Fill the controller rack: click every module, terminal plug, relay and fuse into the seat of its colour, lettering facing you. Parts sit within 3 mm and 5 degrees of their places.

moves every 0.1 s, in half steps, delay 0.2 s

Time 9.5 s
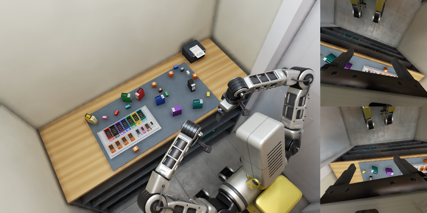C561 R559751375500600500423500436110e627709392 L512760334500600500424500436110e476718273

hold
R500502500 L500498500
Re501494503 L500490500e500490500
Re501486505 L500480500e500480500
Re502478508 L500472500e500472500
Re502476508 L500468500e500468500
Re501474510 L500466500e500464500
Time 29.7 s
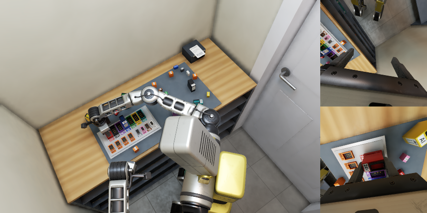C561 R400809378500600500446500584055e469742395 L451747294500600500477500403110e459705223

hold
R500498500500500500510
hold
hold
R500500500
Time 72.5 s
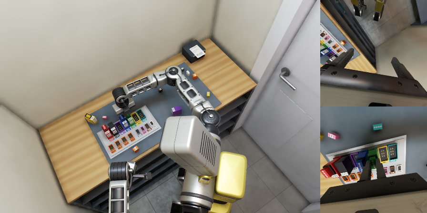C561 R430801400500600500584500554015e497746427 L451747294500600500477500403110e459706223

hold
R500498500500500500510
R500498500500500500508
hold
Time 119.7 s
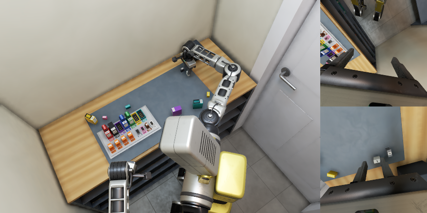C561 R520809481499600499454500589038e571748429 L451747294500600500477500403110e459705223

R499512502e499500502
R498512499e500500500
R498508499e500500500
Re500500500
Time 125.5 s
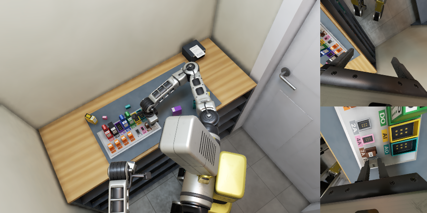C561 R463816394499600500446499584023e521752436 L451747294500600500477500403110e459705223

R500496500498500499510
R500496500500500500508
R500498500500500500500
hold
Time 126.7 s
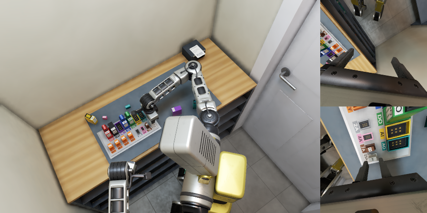C561 R464808396499600500446500584030e523750437 L451747294500600500477500403110e459705223

R558488613
R563494618
R563498621501500498500
R563500621
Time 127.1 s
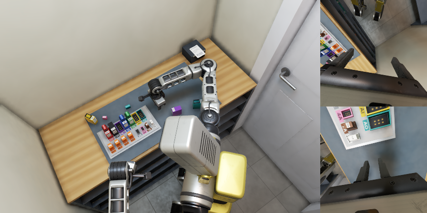C561 R475804417499600499446500584027e542749438 L451747294500600500477500403110e459705223

R563504621e560502484
R563506621e549506485
R563508621e535506488 Le500502500
R563510621
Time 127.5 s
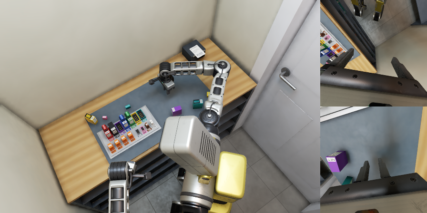C561 R488804443500600499446500584027e559748435 L451747294500600500477500403110e459706223

R562510623
R563512621
R558512613
R553512603
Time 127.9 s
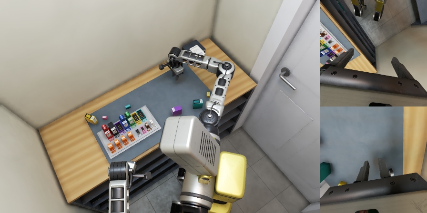C561 R501806469499600499446500584027e564748433 L451747294500600500477500403110e459706223

R538512581
R526514555
R512514528
R501514510
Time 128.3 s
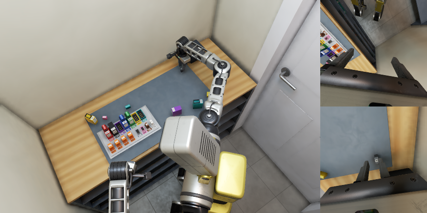C561 R511809489499600499446500584027e559748434 L451747294500600500477500403110e459706223

R497514501
R500512500
R500508500
hold
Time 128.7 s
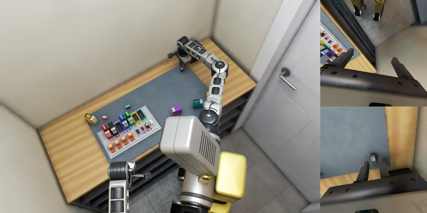C561 R512812492500600500446500584027e557748435 L451747294500600500477500403110e459706223

hold
hold
R498510499500498500500
R499520497
R499528497500498500500
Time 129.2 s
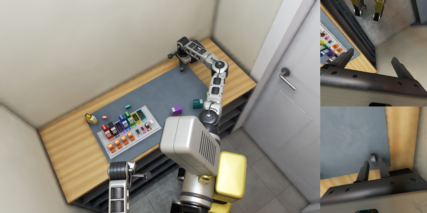C561 R512812492500600500446500584027e557749435 L451747294500600500477500403110e459706224

R498528499
R499522502
R500512500
R500504500
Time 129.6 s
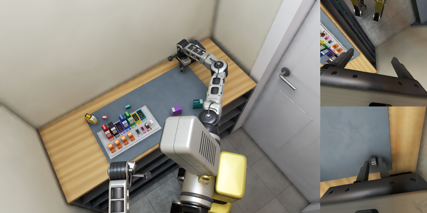C561 R512817491500600500445500583027e556749435 L451747294500600500477500403110e459706224

hold
R500500500500498500473
R500502500
hold
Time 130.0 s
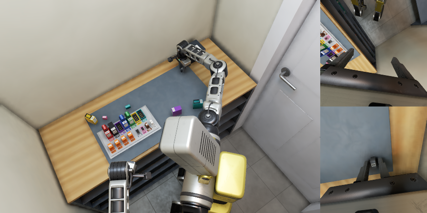C561 R512819491500600500445500583027e556749435 L451747294500600500477500403110e459706224

hold
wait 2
R499490497
R495476492500498500500
R481464473500490500500
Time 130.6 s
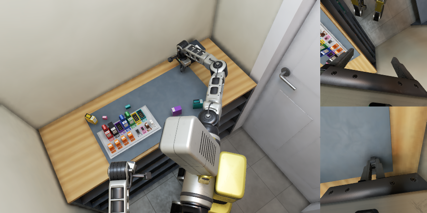C561 R512819491500600500444500583012e556749435 L451747294500600500477500403110e459706224

R464460446500478500500
R447460417500466500500e526502492 Le498500499
R434462396500458500500e517504494
R425468386500454500500e503502499
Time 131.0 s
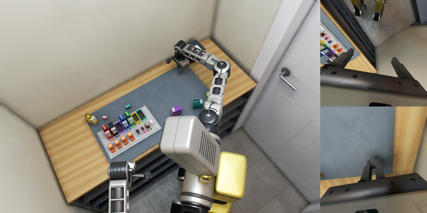C561 R507812483500600500435499576012e559748434 L451747294500600500477500403110e459706224

R425476384498454499500e488500505
R423482383498452499500e473500510
R425484384498452499500
R425488384498452499500
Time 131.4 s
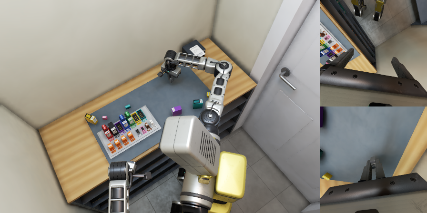C561 R492805459500600501414500550012e561748434 L451747294500600500477500403110e459706224

R425492384497452501500
R422494384499452502500
R423498383500452500500
R425500384498454499500
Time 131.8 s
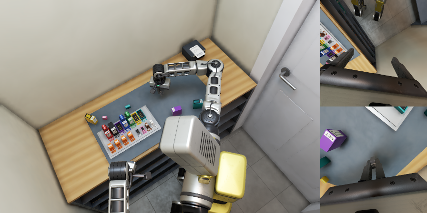C561 R476803433500600500401500517012e550748437 L451747294500600500477500403110e459706223

R426502385497454501500e395496501
R425506386499452502500e389494491
R425508386500452500500e381498481
R430512391500456500500e386504470
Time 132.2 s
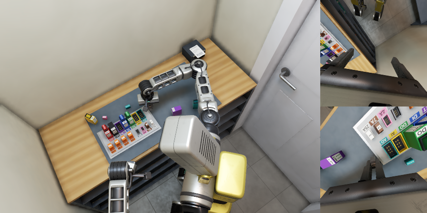C561 R460803408500600500402500481012e529748438 L451747294500600500477500403110e459705223

R435514401499462502500e398502465
R451520425499470502500
R467522450499478502500
R483524474
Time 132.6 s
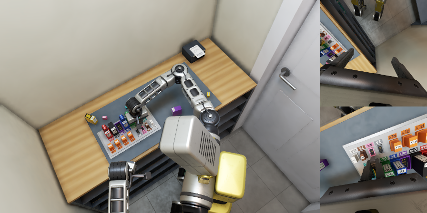C561 R446806386500600500412500452012e505748431 L451747294500600500477500403110e459706223

R493524491500496500500
R500520500
R501516503
hold
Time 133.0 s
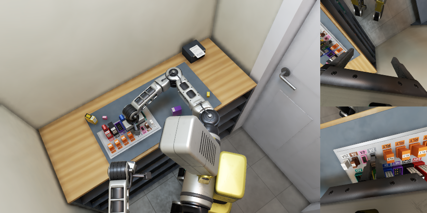C561 R443811381500600500416500446012e498750427 L451747294500600500477500403110e459706223

R500504500
hold
hold
R500502500
R500508500
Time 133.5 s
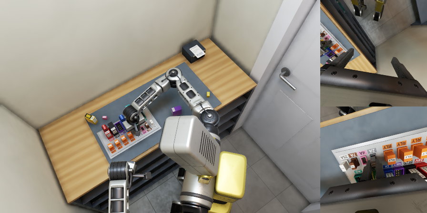C561 R443812381500600500416500446012e498751427 L451747294500600500477500403110e459706223

R500514500
R500520500
R500530500
R500540500
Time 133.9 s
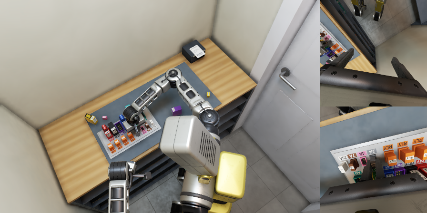C561 R443814381500600500416500446012e498752427 L451747294500600500477500403110e459706223

R500542500
hold
R500518500
R500502500
